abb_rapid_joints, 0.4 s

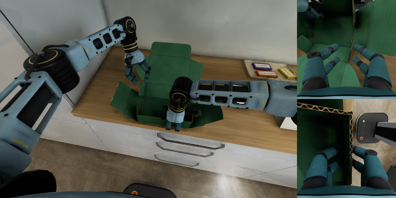R joints 87 23 -108 101 -94 73 78, 409 -43 22, -4 -1 -100, -100 0 4, 0, tips 19 -8 127, 19 5 127, -19 6 127, -19 -7 128. L joints 84 18 -85 43 -72 97 118, 563 127 122, -31 -31 -90, -10 95 -29, 34, tips 18 25 131, 19 -25 131, -19 -25 131, -19 25 131. Torso joints 771. Base. Head 10 53. Camera 128 13 563, 59 11 -80, 17 -98 0
T_ROB_R: MoveAbsJ [87.5,23.3,-107.7,100.9,-93.7,72.9,78.4], vmax, fine, tool0;
T_ROB_R: g_MoveTo 0.0;
T_ROB_R: Set_thumb [18.5,-8.0,127.0];
T_ROB_R: Set_index [18.6,4.5,126.8];
T_ROB_R: Set_middle [-18.6,5.6,127.2];
T_ROB_R: Set_ring [-18.6,-6.8,127.6];
T_ROB_L: MoveAbsJ [84.2,18.1,-84.9,42.5,-72.0,96.9,118.1], vmax, fine, tool0;
T_ROB_L: g_MoveTo 33.9;
T_ROB_L: Set_thumb [18.2,25.1,130.7];
T_ROB_L: Set_index [18.6,-25.0,130.6];
T_ROB_L: Set_middle [-18.6,-25.4,130.6];
T_ROB_L: Set_ring [-18.6,24.7,130.8];
Set_torso [771.5];
Set_base [0.0,0.0,0.0];
Set_head [10.1,52.7];

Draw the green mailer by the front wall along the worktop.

T_ROB_R: MoveAbsJ [82.8,18.0,-103.4,81.7,-77.0,82.3,61.5], vmax, fine, tool0;
T_ROB_R: Set_thumb [18.5,11.0,116.0];
T_ROB_R: Set_index [18.6,-26.9,101.9];
T_ROB_R: Set_middle [-18.6,-27.4,100.2];
T_ROB_R: Set_ring [-18.6,27.5,99.9];
T_ROB_L: MoveAbsJ [84.2,18.0,-85.0,42.3,-72.1,96.7,117.9], vmax, fine, tool0;
T_ROB_L: g_MoveTo 34.2;
T_ROB_L: Set_thumb [18.2,25.2,130.7];
T_ROB_L: Set_index [18.6,-25.4,130.6];
T_ROB_L: Set_middle [-18.6,-25.7,130.7];
T_ROB_L: Set_ring [-18.6,25.6,130.5];
